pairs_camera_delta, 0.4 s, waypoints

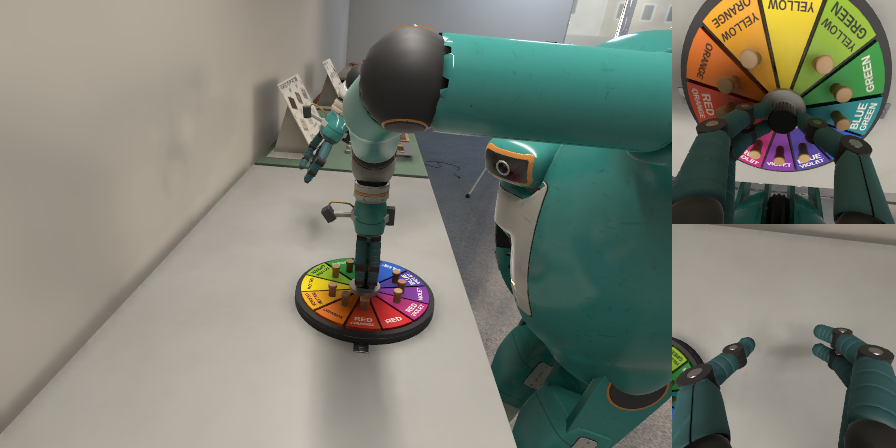R -64 -124 1029, -52 80 30, -10 -41 91, 63, tips 0 -41 145, 12 40 146, -12 40 146. L 55 92 800, -3 93 38, 7 -38 92, 24, tips 0 21 145, 12 -20 146, -12 -20 147. Base. Camera 460, 5 -91 -41

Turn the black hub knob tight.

R: position x=+0 y=+0 z=+0 rotation rx=+0.2 ry=-0.1 rz=-0.5 grip=-1 thumb thumb_x=+0 thumb_y=-1 thumb_z=+0 index index_x=+0 index_y=+0 index_z=+0 middle middle_x=+0 middle_y=+1 middle_z=+0 | L: position x=+1 y=+0 z=-2 rotation rx=-2.2 ry=+50.0 rz=+22.0 grip=-15 thumb thumb_x=+0 thumb_y=-11 thumb_z=-4 index index_x=+0 index_y=+7 index_z=-2 middle middle_x=+0 middle_y=+7 middle_z=-2 | base forward=+0 left=+0 turn_left=+0.0
